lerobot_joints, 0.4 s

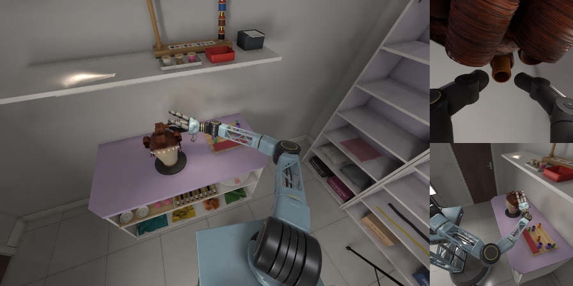R joints 37 107 84 85 5 37 -131, 821 343 244, 10 99 12, -35 -7 93, 33, tips 0 -29 176, 30 119 162, 0 27 178, -30 115 165. Torso joints 548. Base. Camera 18 191 938, 66 -10 -74, -15 -99 0
{"j1.pos": 36.8, "j2.pos": 106.8, "j3.pos": 84.3, "j4.pos": 84.7, "j5.pos": 4.6, "j6.pos": 37.0, "j7.pos": -131.2, "grip.pos": 22, "thumb_x.pos": 0.0, "thumb_y.pos": -28.7, "thumb_z.pos": 175.7, "index_x.pos": 30.3, "index_y.pos": 119.0, "index_z.pos": 162.0, "middle_x.pos": 0.0, "middle_y.pos": 27.4, "middle_z.pos": 178.1, "ring_x.pos": -30.3, "ring_y.pos": 115.3, "ring_z.pos": 164.6, "t1.pos": 548.4, "forward.pos": 0.0, "left.pos": 0.0, "turn_left.pos": 0.0}

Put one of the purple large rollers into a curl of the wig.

{"j1.pos": 38.1, "j2.pos": 105.8, "j3.pos": 84.4, "j4.pos": 85.4, "j5.pos": 4.7, "j6.pos": 37.6, "j7.pos": -130.3, "grip.pos": 22, "thumb_x.pos": 0.0, "thumb_y.pos": -29.0, "thumb_z.pos": 175.6, "index_x.pos": 30.3, "index_y.pos": 124.0, "index_z.pos": 157.0, "middle_x.pos": 0.0, "middle_y.pos": 27.9, "middle_z.pos": 178.2, "ring_x.pos": -30.3, "ring_y.pos": 124.3, "ring_z.pos": 157.2, "t1.pos": 548.4, "forward.pos": 0.0, "left.pos": 0.0, "turn_left.pos": 0.0}
